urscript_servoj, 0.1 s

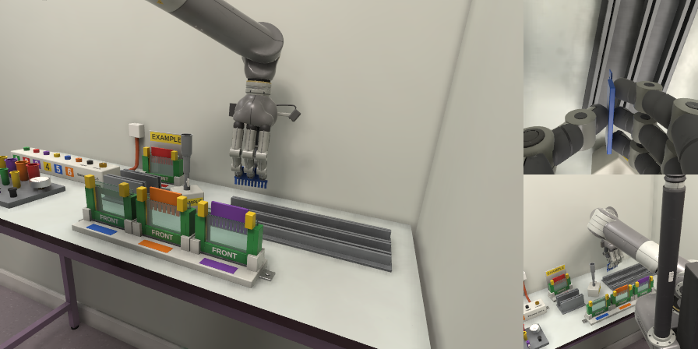R joints -47 67 -62 81 33 85 108, 674 124 120, -7 -3 -100, -89 -45 7, 0, tips 0 -13 175, 30 10 178, 0 10 177, -30 10 178. Torso joints 820. Camera 120 -325 328, 76 58 -30, 62 -78 7
servoj([-0.8164, 1.1641, -1.0760, 1.4085, 0.5715, 1.4808, 1.8774])
rq_move(255)
set_thumb([0.000, -0.013, 0.175])
set_index([0.030, 0.010, 0.178])
set_middle([0.000, 0.010, 0.177])
set_ring([-0.030, 0.010, 0.178])
set_torso([0.820])

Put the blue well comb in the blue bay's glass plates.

servoj([-0.9050, 1.0267, -1.0388, 1.5647, 0.4849, 1.3690, 1.5834])
set_thumb([0.000, -0.004, 0.171])
set_index([0.030, 0.004, 0.176])
set_middle([0.000, 0.005, 0.176])
set_ring([-0.030, 0.005, 0.176])
